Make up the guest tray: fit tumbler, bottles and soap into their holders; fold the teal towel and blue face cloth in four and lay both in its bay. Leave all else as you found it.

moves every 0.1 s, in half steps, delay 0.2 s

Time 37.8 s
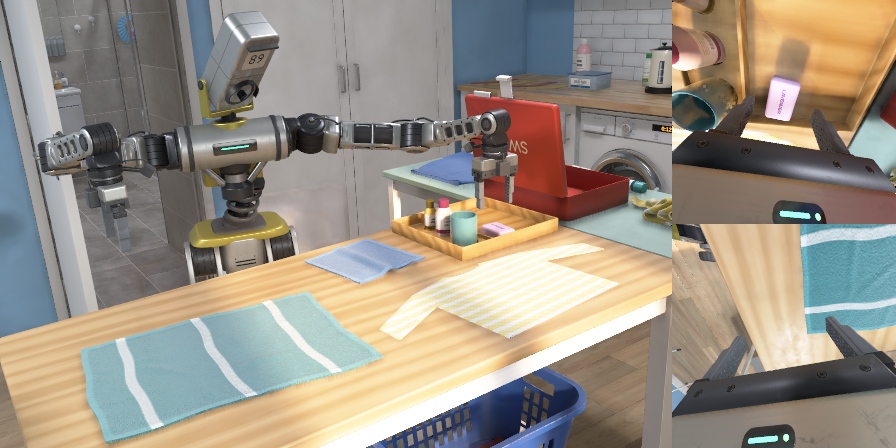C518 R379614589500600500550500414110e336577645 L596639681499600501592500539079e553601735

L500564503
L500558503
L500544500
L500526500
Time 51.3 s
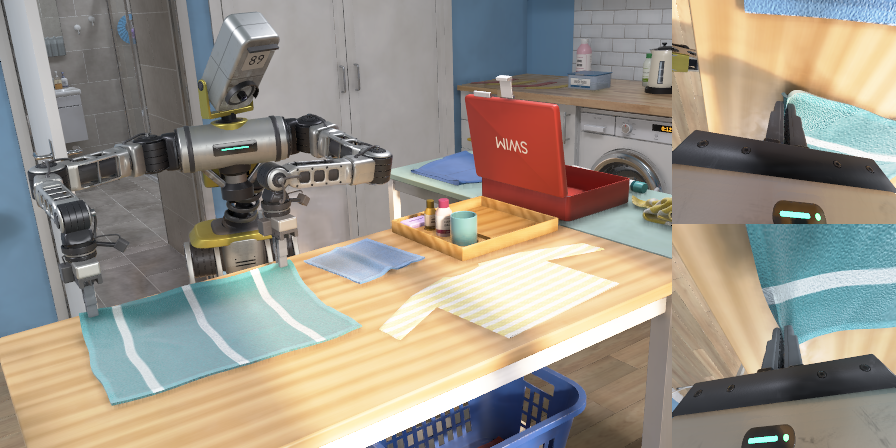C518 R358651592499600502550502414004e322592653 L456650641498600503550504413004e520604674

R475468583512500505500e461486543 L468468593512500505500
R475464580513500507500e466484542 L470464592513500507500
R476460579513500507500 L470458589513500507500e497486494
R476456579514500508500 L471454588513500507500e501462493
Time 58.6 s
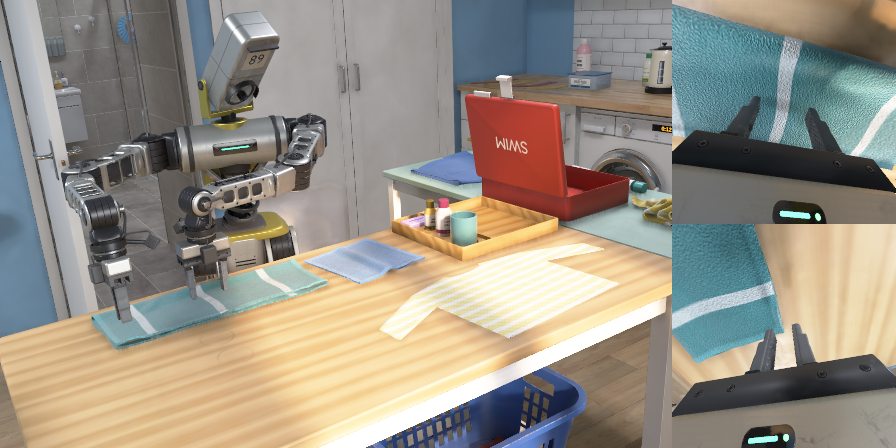C518 R383646565508599488550486414023e349592637 L417658611500600501587500550064e468602662

hold
L500502500
hold
L500502500500500500490
L499502501500500500490
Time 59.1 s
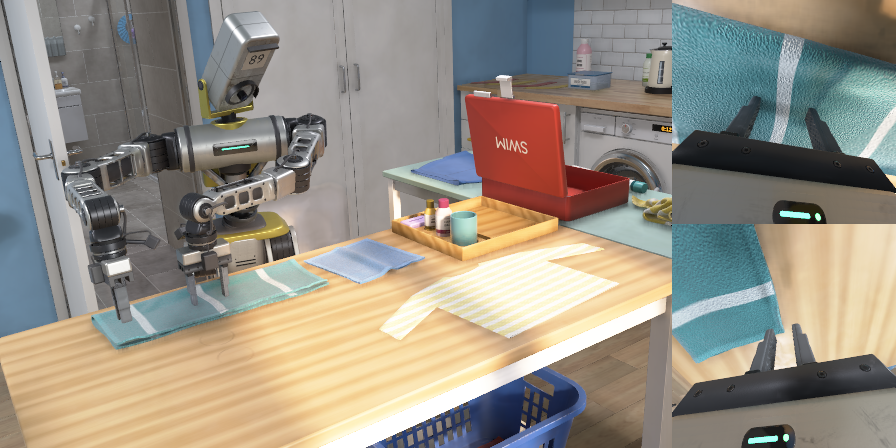C518 R383646565508599488550486414023e349592637 L417659611500600501587500549064e468603663

L499502501500500500490
L500502503500500500490
L500502503500500500490
L499502501500500500490
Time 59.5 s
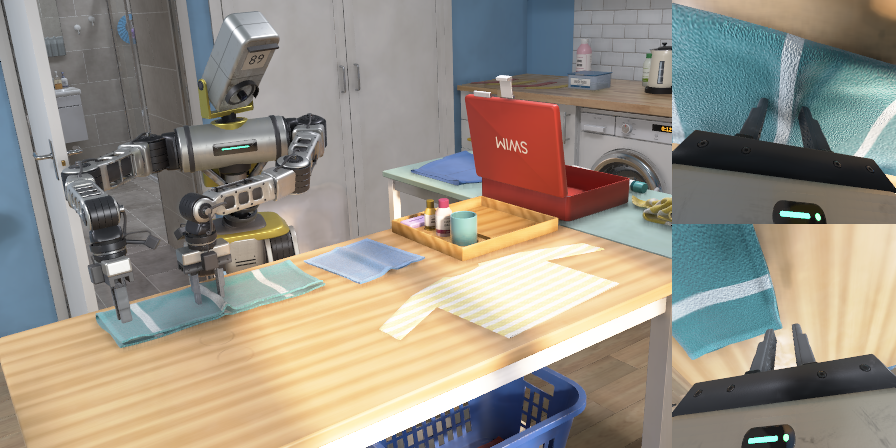C518 R383646565508599488550486414023e349592637 L417659612500600501587500549044e468603663

hold
L500502500500500500497
hold
hold
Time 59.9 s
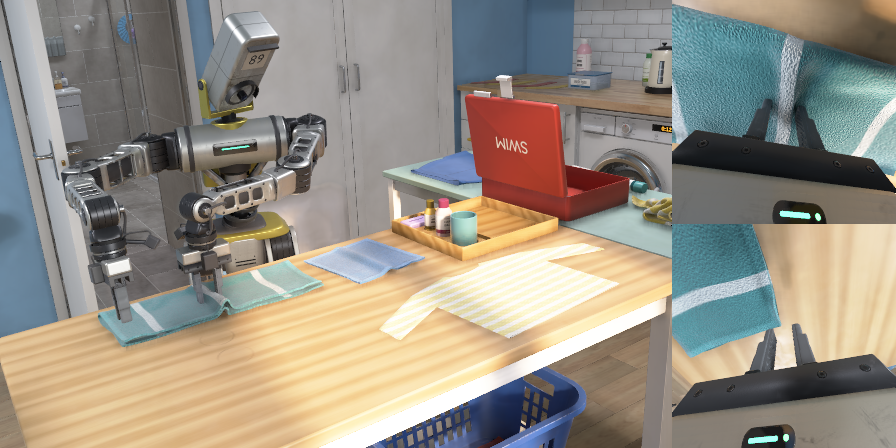C518 R383646565508599488550486414023e349592637 L417659612500600501587500549031e468603662

L500502500500500500490
L499502501500500500490
L500502503500500500490
L499502504500500500490
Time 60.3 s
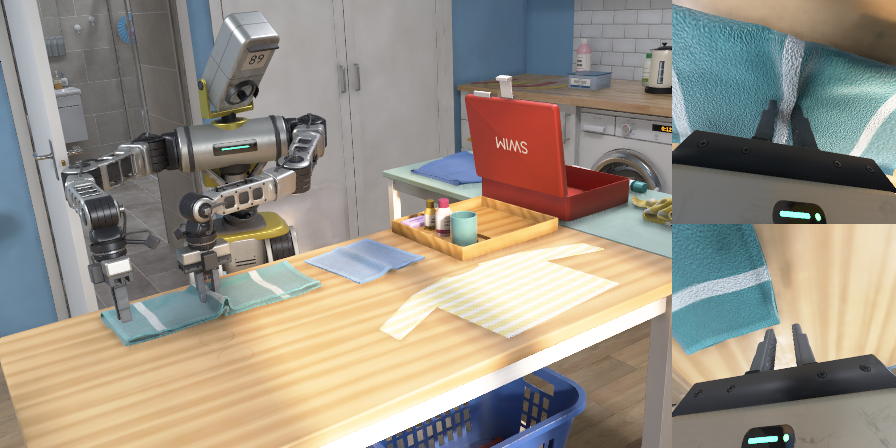C518 R383646565508599488550486414023e349592637 L417659612499600501587500549021e468603662

L497502503500500500493
L499502501500500500493
L499502501500500500495
L499502501501500501495
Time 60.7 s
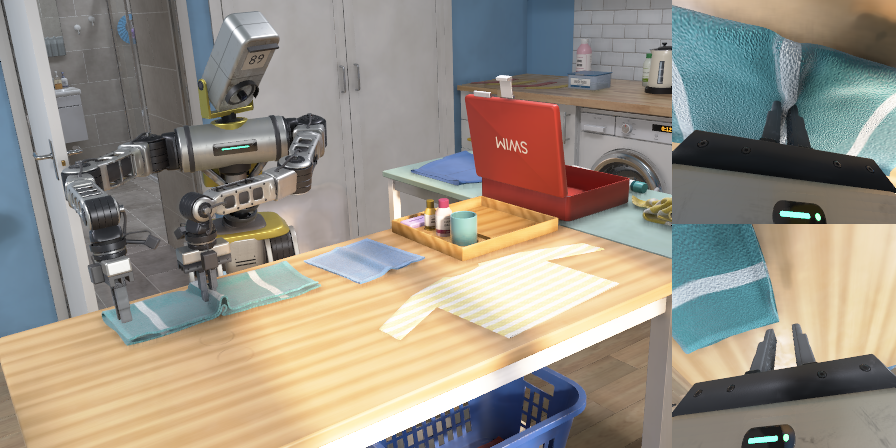C518 R383646565508599488550486414023e349592637 L417659612500600500587500549010e469603662

L500502500503500500495
hold
L499502501500502500500
hold
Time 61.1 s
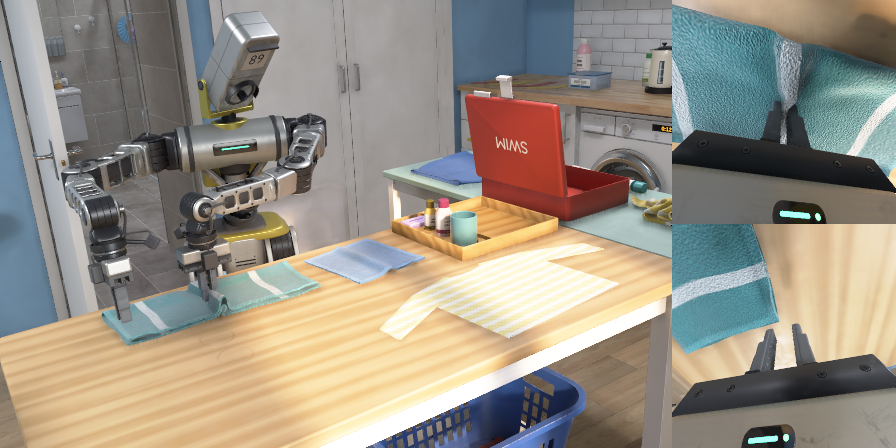C518 R383646565508599488550486414023e349592637 L417659612499600501587500550009e468603663

hold
L500470500
L500436500
L500416500
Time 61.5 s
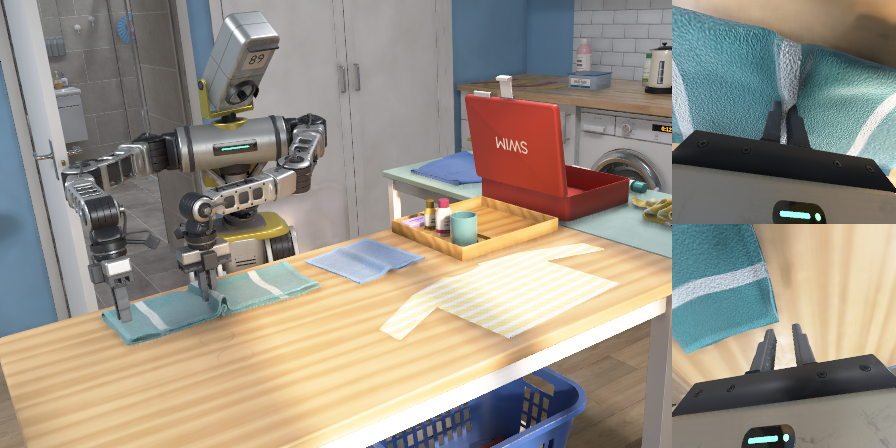C518 R383646565508599488550486414023e349592637 L417657612499600501587500549009e469602662

L500414500
L506412500499500499500
L516410501499498499500e510448498
L534408504497494497500e533450500
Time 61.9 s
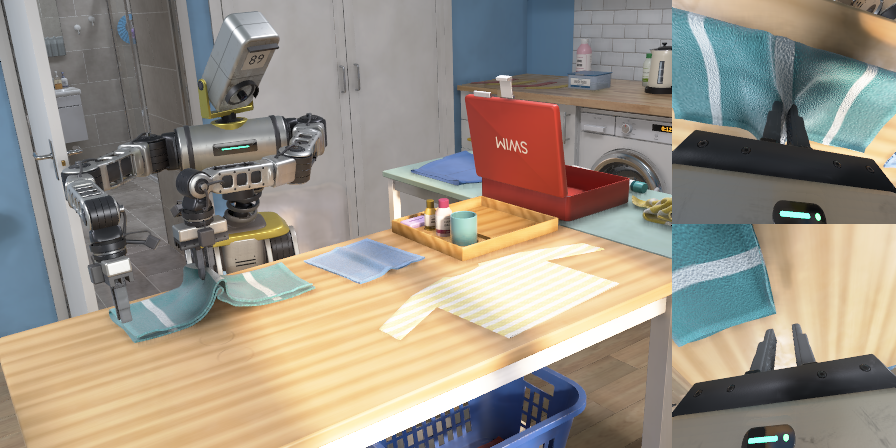C518 R383646565508599488550486414023e349592637 L417639612500600501587500550009e469593662

L550406505494490497500e547448500
L560408506494488497500e555440505
L563408506494488497500e556438510
L565412509494486497500e554436515
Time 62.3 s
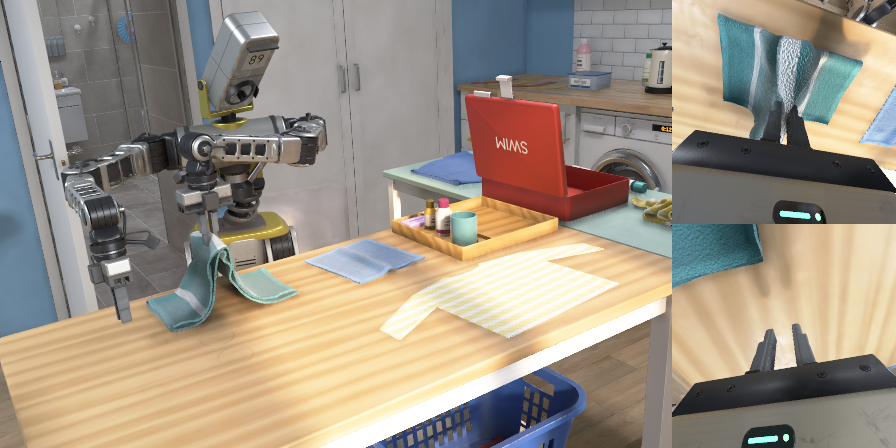C518 R383646565508599488550486414023e349592637 L427619613501600497584501555009e478581662

L571414508494486497500e553430522
L581424509494484497500e561436529
L594432510494480497500e569440537
R500498500 L610448514493476499500e584456539
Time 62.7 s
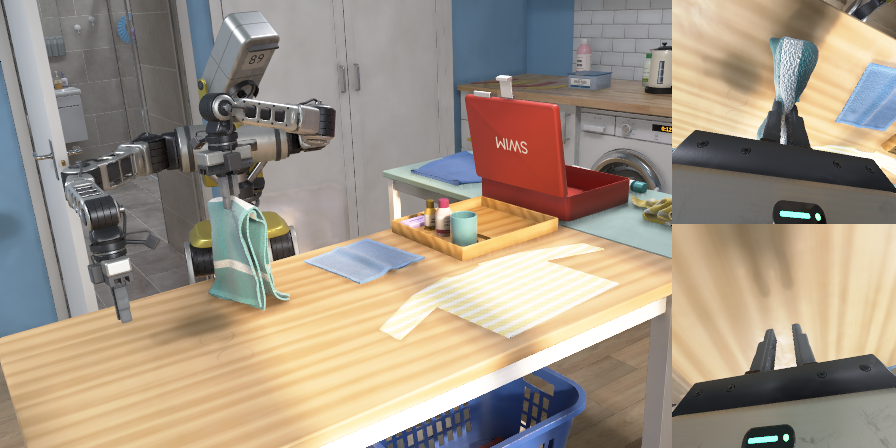C518 R383646565508599488550486414023e349592637 L440602615503600493579502562009e491567666

L620460518494476500500e592466547
L625472518494476500500e590474550
L625476518494474500500e583486552
L625478518494474500500e577498549
